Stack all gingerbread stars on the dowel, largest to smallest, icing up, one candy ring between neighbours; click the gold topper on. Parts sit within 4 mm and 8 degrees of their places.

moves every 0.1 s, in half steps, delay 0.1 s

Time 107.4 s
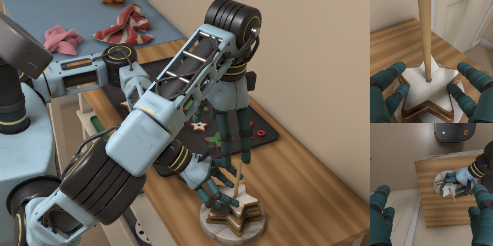C538 R520636417500600500464500593112t519434631i519566631m481566631r481434631e474618368 L534704447583553483480500402071t519544631i519456630m481458631r481534632e462668528

Lt500504500i500496500m500496500r500502500
Lt500506500i500494500m500495500r500504500
Lt500516500i500484500m500482500r500521501
Lt500518501i500481501m500480500r500526501
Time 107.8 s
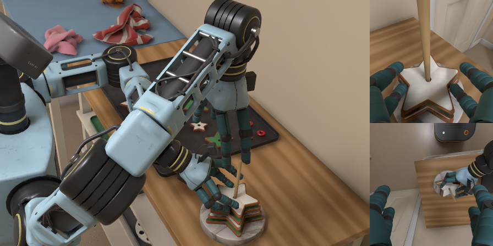C538 R520636417500600500464500593112t519434631i519566631m481566631r481434631e474618368 L534704447583553483480500402080t519548631i519452631m481454631r481537632e462668528

Lr500523499
Lt500507500i500491500m500491499r500515498
L496494502t500496500i500506500m500506500r500499498
L486478505t500489500i500511500m500512500r500491499
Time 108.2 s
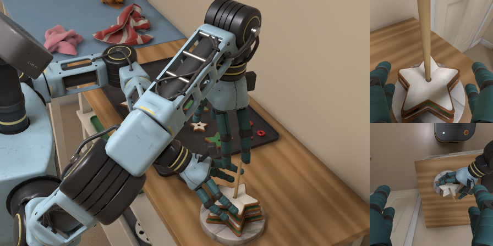C538 R520636417500600500464500593112t519434631i519566631m481566631r481434631e474618368 L534704447583553483480500402112t519565632i519435632m481435631r481563632e462668528

L471460508t500490499i500510499
L440452523499498502500t500491499i500509499m500510499r500490499e481468536
L417458543500496503500t500490499i500510499m500510499r500490499e471468551
L428476578500492507500t500489497i500511498m500511496r500489495e458478571
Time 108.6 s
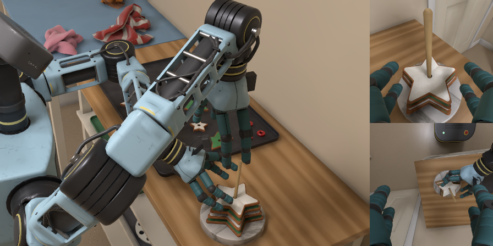C538 R520636417500600500464500593112t519434631i519566631m481566631r481434631e474618368 L529699449583553483480500402089t519553631i519447631m481449631r481551631e461666530

L457496610500488510500t500488491i500511492m500512489r500488489e448492581
L490512633499484512500t500484484i500514486m500517483r500483482
L510520643499482514500t500485484i500516483m500515484r500485484
L517524646499480514500t500488488i500513486m500512488r500489488
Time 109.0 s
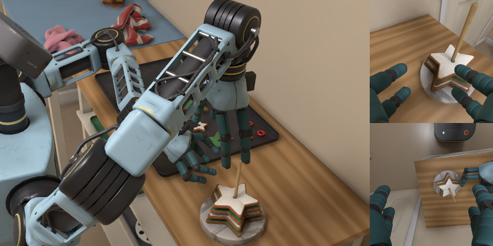C538 R520636417500600500464500593112t519434631i519566631m481566631r481434631e474618368 L523698465581557488486498401056t519535620i519462623m481465620r481534619e454663543

L522524647499478514500t500491492i500510489m500509491r500491492
L522524647499478514500t500492496i500508494m500508495r500492496
L523524645498478516500t500493498i500508497m500507498r500493498
L525524647498478516500i500503498m500504499r500496499
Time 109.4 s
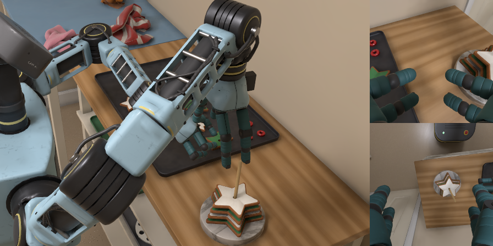C538 R520636417500600500464500593112t519434631i519566631m481566631r481434631e474618368 L526702489578563496497497400031t519522610i519475610m481477609r481523610e444666554

L523524645498478516500i500504500m500503500r500497500e451506535
L525524647499478514500t500498499i500504498m500504498r500496498e454504531
L523524645499478514500t500499500i500503500m500501500r500499500e462502524
L523524645499478514500
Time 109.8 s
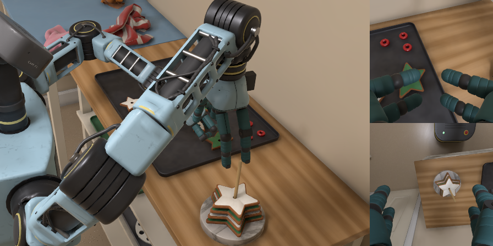C538 R520636417500600500464500593112t519434631i519566631m481566631r481434631e474618368 L530706512572570504509496401022t519519609i519480609m481481609r481519609e435667561

L523524645501478516500t500501500
L523524645501478516500
L523522648499478514500
L523522645499478514500
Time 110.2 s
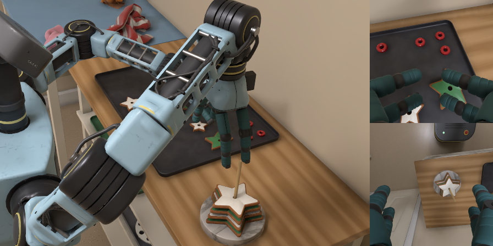C538 R520636417500600500464500593112t519434631i519566631m481566631r481434631e474618368 L534710535564576511521497402022t519519609i519481609m481481609r481519609e431668564

L523522645499478514500
L523524645499478514500
L523524645500480513500
L523524645500482513500
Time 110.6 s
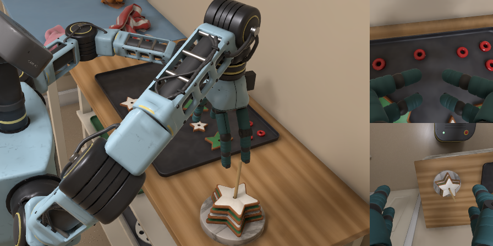C538 R520636417500600500464500593112t519434631i519566631m481566631r481434631e474618368 L538714558556581517532498405022t519519609i519481609m481481609r481519609e431669563

L521522641500482510500
L519518624501486508500
L514514601501490506500
L509510564
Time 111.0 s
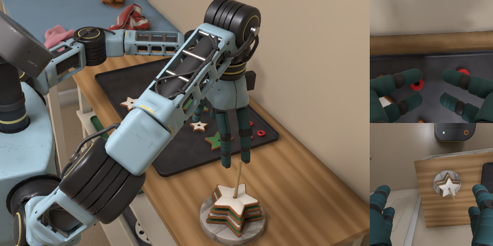C538 R520636417500600500464500593112t519434631i519566631m481566631r481434631e474618368 L541718580549585521540499409022t519519609i519481609m481481609r481519609e437671560

hold
hold
hold
hold
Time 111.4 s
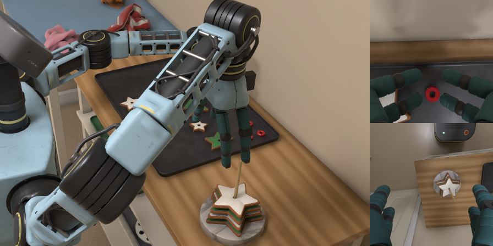C538 R520636417500600500464500593112t519434631i519566631m481566631r481434631e474618368 L542719586548585522542500409022t519519609i519481609m481481609r481519609e441672557

hold
L498498499
L498500499
L498512499
L497524498
L497532498
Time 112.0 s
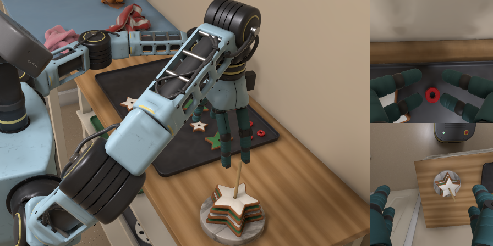C538 R520636417500600500464500593112t519434631i519566631m481566631r481434631e474618368 L543720586548585522542500409022t519519609i519481609m481481609r481519609e441672557

L497534498
L497524498
hold
hold
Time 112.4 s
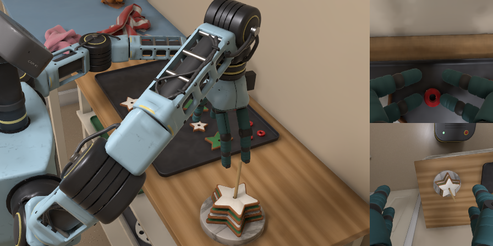C538 R520636417500600500464500593112t519434631i519566631m481566631r481434631e474618368 L542725586548585522542500409022t519519609i519481609m481481609r481519609e441675557

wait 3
L498498499
Lt500495500i500505500m500505500r500495500
L501498498
Lt500495500i500505500m500505500r500495500
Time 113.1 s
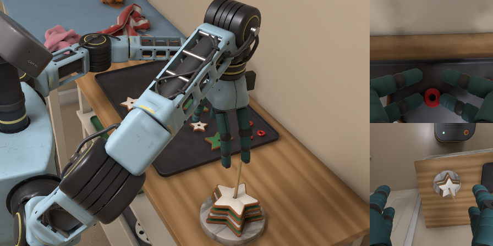C538 R520636417500600500464500593112t519434631i519566631m481566631r481434631e474618368 L542725586548585522542500409018t519517609i519483609m481483609r481517609e441675557

Lt500495500i500505500m500505500r500495500
Lt500495500i500505500m500499500r500500499
Lt500500499i500501499m500502499r500498499
Lt500500499i500502498m500504497r500496497
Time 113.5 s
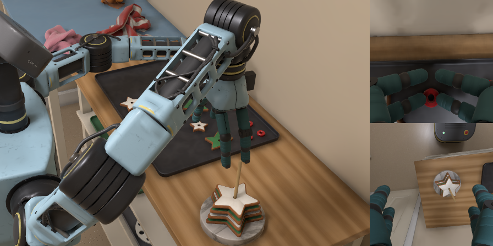C538 R520636417500600500464500593112t519434631i519566631m481566631r481434631e474618368 L543725586548585522542500409006t519511609i519489609m481485610r481514609e441675557

L498496499
L498484499t500499499i500502498
L498464499m500505497r500495497
L499444482t500499499i500502499m500506497
L497426450500504500500t500499499i500502498m500506496r500494496
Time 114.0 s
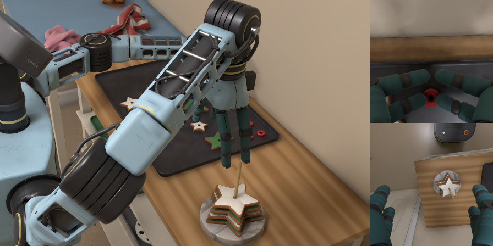C538 R520636417500600500464500593112t519434631i519566631m481566631r481434631e474618368 L543724586548585522542500409005t519512608i519490607m481486609r481514609e441674557

L498422416500510500500
L497428388502514501500i500501499m500506496e489458504
L498438370500516503500e497462498
L498444360500518503500
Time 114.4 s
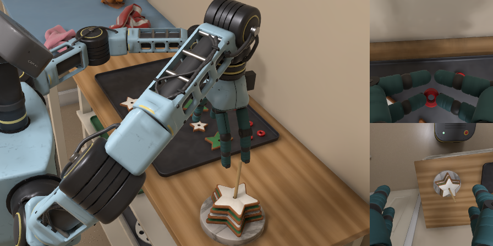C538 R520636417500600500464500593112t519434631i519566631m481566631r481434631e474618368 L543712576549585521538500408003t519511607i519492605m481486609r481514609e439669558

L496448356498518503500
L497448355498520503500
L497448355498520503500
L498448353499522504500
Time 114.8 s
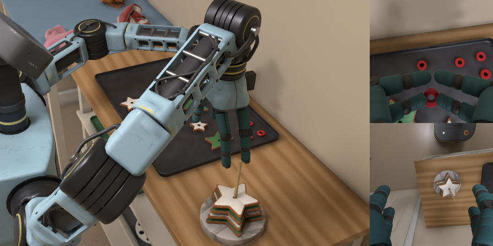C538 R520636417500600500464500593112t519434631i519566631m481566631r481434631e474618368 L543704554550585516530501405002t519511607i519492605m481486609r481514609e440664557

L498448353499522504500
L497448355499522504500
L497448355499522502500
L496450356499522502500
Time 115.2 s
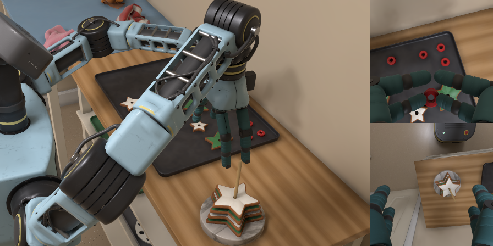C538 R520636417500600500464500593112t519434631i519566631m481566631r481434631e474618368 L543696531550586510519501402002t519511607i519492605m481486609r481514609e444659552

L497448358499522502500
L497448358500522503500
L497448358499522502500
L497448358499522502500
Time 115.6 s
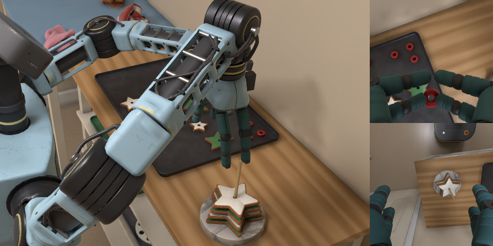C538 R520636417500600500464500593112t519434631i519566631m481566631r481434631e474618368 L543688509550587504507501400002t519511607i519492605m481486609r481514609e450655544

L497450358498520503500
L497448358499520502500
L496450356499520502500
L496452356499520502500
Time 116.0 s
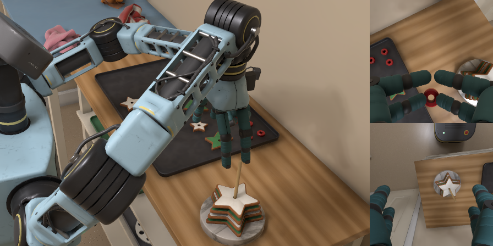C538 R520636417500600500464500593112t519434631i519566631m481566631r481434631e474618368 L543680486548588498496501400002t519511607i519492605m481486609r481514609e457651531

L497462355499518502500
L495476354499518502500
L495488364500514500500
L495500384500512500500
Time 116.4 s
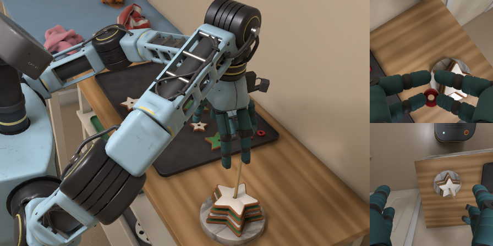C538 R520636417500600500464500593112t519434631i519566631m481566631r481434631e474618368 L543674463546588493485500401002t519511607i519492605m481486609r481514609e461647514

L497502418
L497502455
L496500482
hold
